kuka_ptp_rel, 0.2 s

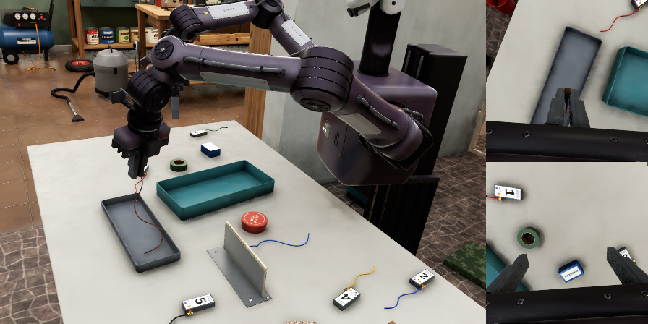R joints 138 34 -138 83 -79 40 127, 541 -291 158, 0 0 -100, 0 -100 0, 110. L joints 126 21 -125 69 -63 39 91, 638 132 163, 17 -23 -96, -79 -61 0, 7. Torso joints 594. Base. Camera 580 984 616, -19 -88 -45, -98 17 7

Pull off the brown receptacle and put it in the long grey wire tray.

R: PTP_REL {A1 0.03, A2 0.02, A3 0.01, A4 0.05, A5 -0.01, A6 -0.02, A7 0.03}
L: PTP_REL {A1 -4.22, A2 -5.99, A3 -0.40, A4 -5.41, A5 0.33, A6 0.13, A7 0.86}
L: GRIP(0.0)
